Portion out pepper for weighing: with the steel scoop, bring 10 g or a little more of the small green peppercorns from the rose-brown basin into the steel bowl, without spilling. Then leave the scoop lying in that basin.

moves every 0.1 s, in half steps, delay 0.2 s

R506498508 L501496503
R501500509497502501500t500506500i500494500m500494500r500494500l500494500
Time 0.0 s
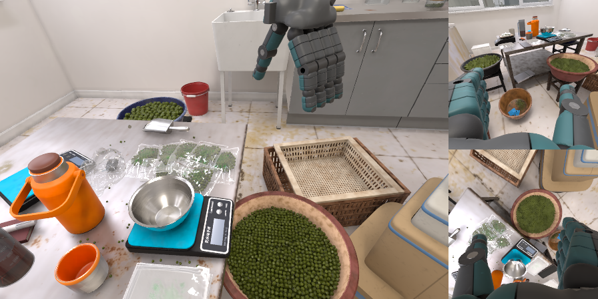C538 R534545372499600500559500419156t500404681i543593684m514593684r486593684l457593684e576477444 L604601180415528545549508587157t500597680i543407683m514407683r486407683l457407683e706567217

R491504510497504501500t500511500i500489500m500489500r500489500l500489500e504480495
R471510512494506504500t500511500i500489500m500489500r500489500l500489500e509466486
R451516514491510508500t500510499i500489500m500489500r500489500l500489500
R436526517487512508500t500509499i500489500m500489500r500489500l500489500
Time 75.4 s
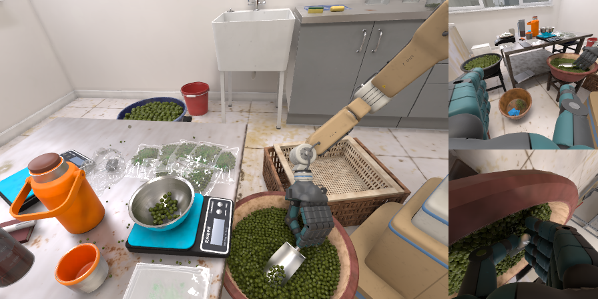C538 R557666348495567426556440442011t500477679i543514683m514514683r486514683l457514683e626586432 L604601180415528545549508587157t500597680i543407683m514407683r486407683l457407683e706567217

hold
hold
hold
hold
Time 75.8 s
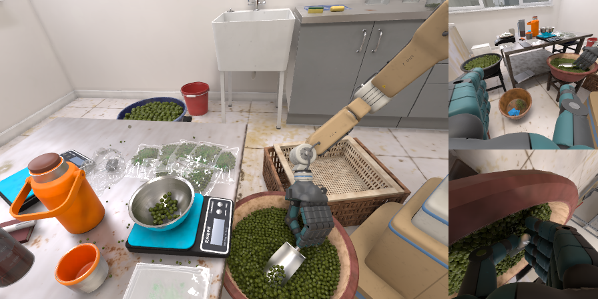C538 R557666348495567426556441442011t500477679i543514683m514514683r486514683l457514683e626586432 L604601180415528545549508587157t500597680i543407683m514407683r486407683l457407683e706567217

hold
hold
hold
hold
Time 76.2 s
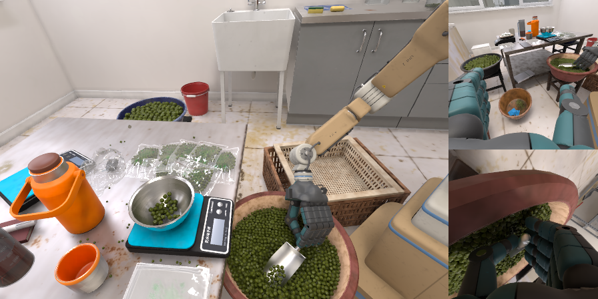C538 R557666348495567426556440442011t500477679i543514683m514514683r486514683l457514683e626586432 L604601180415528545549508587157t500597680i543407683m514407683r486407683l457407683e706567217

hold
hold
hold
hold
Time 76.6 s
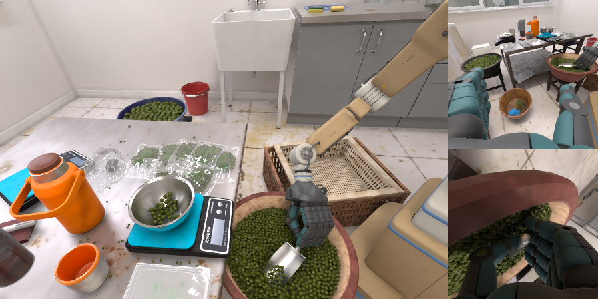C538 R557666348495567426556440442011t500477679i543514683m514514683r486514683l457514683e626586432 L604601180415528545549508587157t500597680i543407683m514407683r486407683l457407683e706567217

hold
hold
hold
hold
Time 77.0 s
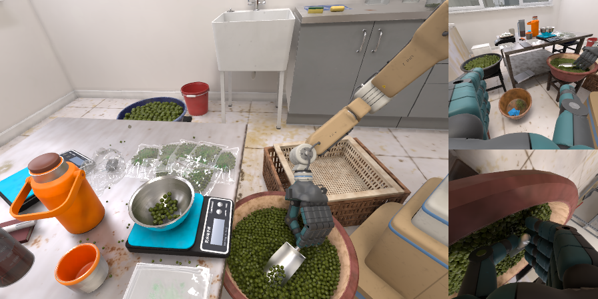C538 R557666348495567426556440442011t500477679i543514683m514514683r486514683l457514683e626586432 L604601180415528545549508587157t500597680i543407683m514407683r486407683l457407683e706567217

hold
hold
hold
hold
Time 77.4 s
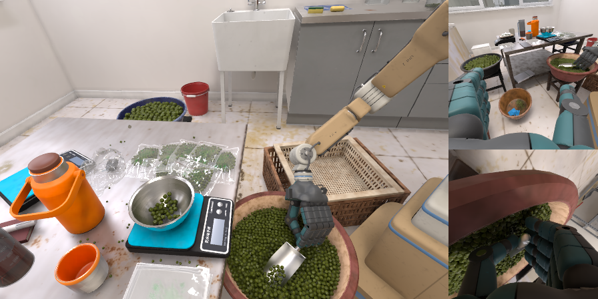C538 R557666348495567426556440442011t500477679i543514683m514514683r486514683l457514683e626586432 L604601180415528545549508587157t500597680i543407683m514407683r486407683l457407683e706567217

hold
hold
hold
hold
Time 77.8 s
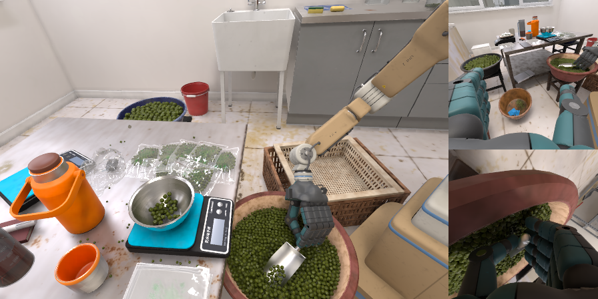C538 R557666348495567426556440442011t500477679i543514683m514514683r486514683l457514683e626586432 L604601180415528545549508587157t500597680i543407683m514407683r486407683l457407683e706567217

hold
hold
hold
hold
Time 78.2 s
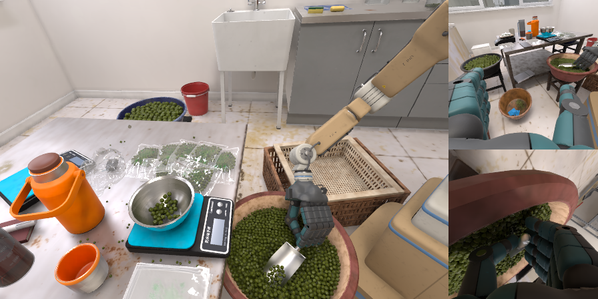C538 R557666348495567426556440442011t500477679i543514683m514514683r486514683l457514683e626586432 L604601180415528545549508587157t500597680i543407683m514407683r486407683l457407683e706567217

hold
hold
hold
hold
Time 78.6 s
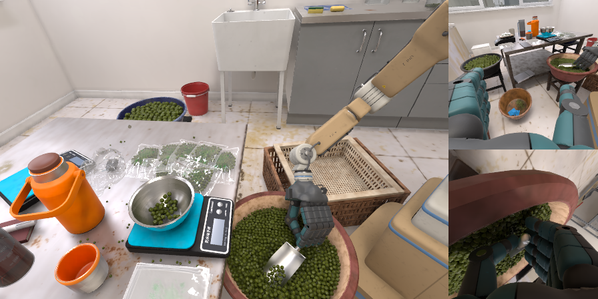C538 R557666348495567426556440442011t500477679i543514683m514514683r486514683l457514683e626586432 L604601180415528545549508587157t500597680i543407683m514407683r486407683l457407683e706567217

hold
hold
hold
hold
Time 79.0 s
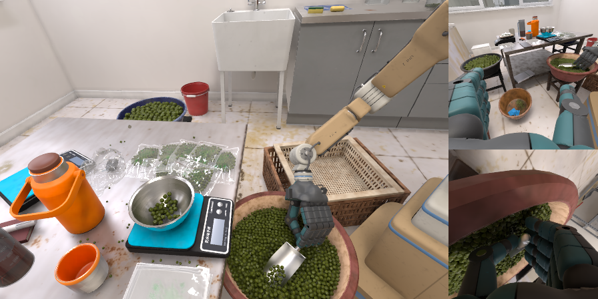C538 R557666348495567426556440442011t500477679i543514683m514514683r486514683l457514683e626586432 L604601180415528545549508587157t500597680i543407683m514407683r486407683l457407683e706567217

hold
hold
Rt500508498m500496499r500496499l500496499
Rt500502500i500503500m500503500r500503500l500503500
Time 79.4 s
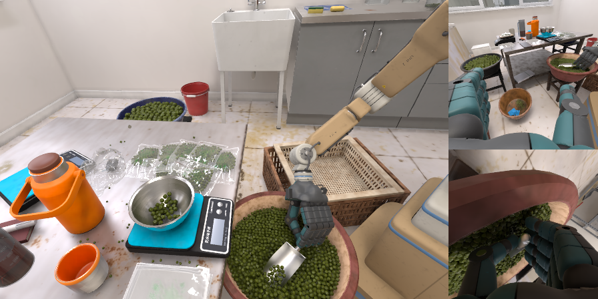C538 R557666348495567426556440442011t500477679i543514683m514514683r486514683l457514683e626586432 L604601180415528545549508587157t500597680i543407683m514407683r486407683l457407683e706567217

Rt500491500i500514500m500514500r500514500l500514500
Rt500485501i500516500m500512500r500512500l500516500
Rt500484501i500516500m500517500r500516500l500516500
hold
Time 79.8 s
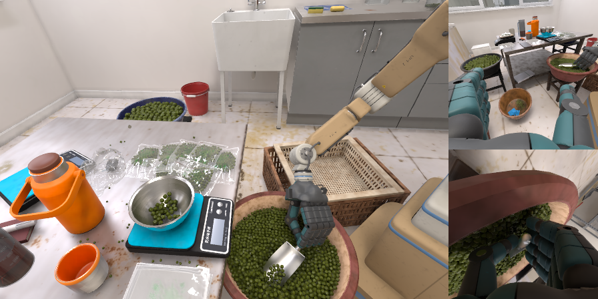C538 R557666347495567426556440442022t500474679i543522683m514522683r486522683l457522683e626586432 L604601180415528545549508587157t500597680i543407683m514407683r486407683l457407683e706567217

Rt500494501m500506500
Rt500497500
Ri500501500r500501500l500501500
hold
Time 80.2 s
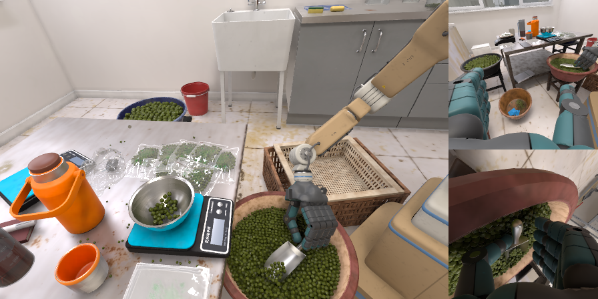C538 R557666347495567426556440442047t500462680i543535684m514535684r486535684l457535684e626586432 L604601180415528545549508587157t500597680i543407683m514407683r486407683l457407683e706567217

hold
hold
hold
hold
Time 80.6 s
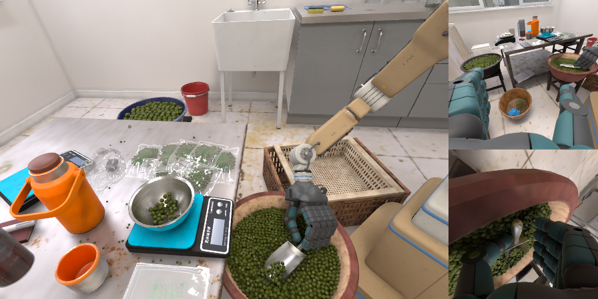C538 R557666347495567426556440442048t500462680i543535684m514535684r486535684l457535684e626586432 L604601180415528545549508587157t500597680i543407683m514407683r486407683l457407683e706567217

R501496503t500496500i500503500m500503500r500503500l500503500
R501486509t500495501
R501470515t500495501i500503500m500503500r500503500l500503500
R501450521t500494500i500505500m500505500r500505500l500505500
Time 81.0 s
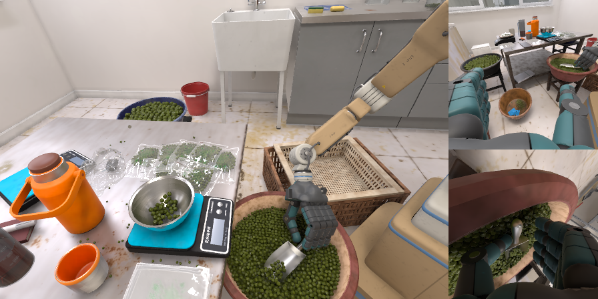C538 R557666347495567426556440442049t500461680i543536684m514536684r486536684l457536684e626586432 L604601180415528545549508587157t500597680i543407683m514407683r486407683l457407683e706567217

R502432526t500497500i500503500m500503500r500503500l500503500
R502420526t500495500i500506500m500506500r500506500l500506500
R503414524t500498500i500503500m500503500r500503500l500503500
R503412522t500493500i500507500m500507500r500507500l500507500
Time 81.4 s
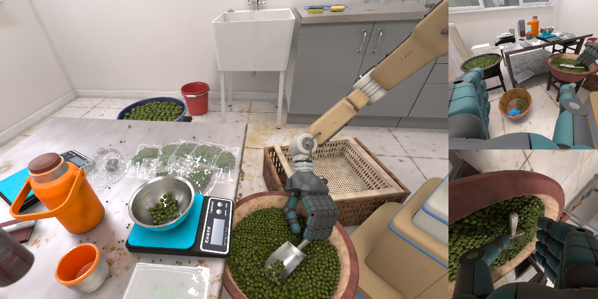C538 R557656352495568426556441442059t500456681i543540684m514540684r486540684l457540684e626580440 L604601180415528545549508587157t500597680i543407683m514407683r486407683l457407683e706567217

R502410520t500497500i500503500m500503500r500503500l500503500
R501412517t500492500i500507500m500507500r500507500l500507500
R502420513t500497500i500502500m500502500r500502500l500502500
R501438509t500492500i500507500m500507500r500507500l500507500
